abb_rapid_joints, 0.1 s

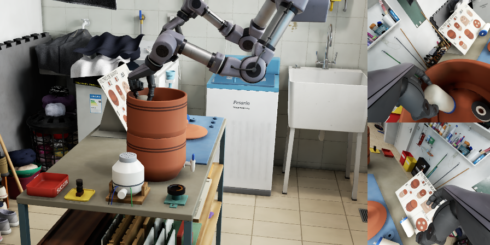R joints 18 27 112 37 -90 -6, 531 -350 385, 0 0 -100, 94 34 -1, 67, tips 15 6 124, 24 87 126, 5 87 125, -11 40 66, -27 38 59. L joints 23 12 91 29 -81 -27, 584 297 292, 0 1 -100, -87 49 0, 27, tips 14 -17 124, 23 -74 126, 5 -44 64, -12 -41 57, -27 -39 52. Torso joints 743. Base. Camera 344 2094 754, 5 -96 -29, -100 -5 2
T_ROB_R: MoveAbsJ [17.5,26.5,111.7,36.7,-90.2,-6.4], vmax, fine, tool0;
T_ROB_R: g_MoveTo 66.6;
T_ROB_R: Set_thumb [15.2,5.8,124.3];
T_ROB_R: Set_index [24.2,87.3,125.5];
T_ROB_R: Set_middle [5.0,87.3,125.4];
T_ROB_R: Set_ring [-11.3,40.3,65.8];
T_ROB_R: Set_little [-27.0,37.5,59.0];
T_ROB_L: MoveAbsJ [22.7,11.8,91.1,28.5,-80.6,-27.1], vmax, fine, tool0;
T_ROB_L: g_MoveTo 27.1;
T_ROB_L: Set_thumb [14.1,-16.7,124.2];
T_ROB_L: Set_index [22.9,-73.7,125.6];
T_ROB_L: Set_middle [5.0,-43.8,64.5];
T_ROB_L: Set_ring [-11.6,-41.2,56.6];
T_ROB_L: Set_little [-27.4,-38.5,52.2];
Set_torso [743.3];
Set_base [0.0,0.0,0.0];

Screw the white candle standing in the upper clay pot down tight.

T_ROB_R: MoveAbsJ [17.6,26.5,111.8,36.6,-90.2,-6.4], vmax, fine, tool0;
T_ROB_R: g_MoveTo 66.4;
T_ROB_R: Set_thumb [15.4,5.8,124.3];
T_ROB_R: Set_index [24.1,87.6,125.5];
T_ROB_R: Set_ring [-11.6,40.8,65.4];
T_ROB_R: Set_little [-27.3,37.5,59.1];
T_ROB_L: MoveAbsJ [30.9,15.5,79.2,46.0,-90.8,-55.2], vmax, fine, tool0;
T_ROB_L: g_MoveTo 12.5;
T_ROB_L: Set_thumb [16.3,-34.3,121.3];
T_ROB_L: Set_index [21.9,-55.9,121.6];
T_ROB_L: Set_middle [5.0,-44.8,62.8];
T_ROB_L: Set_ring [-11.5,-41.3,56.5];
T_ROB_L: Set_little [-27.1,-38.6,52.1];
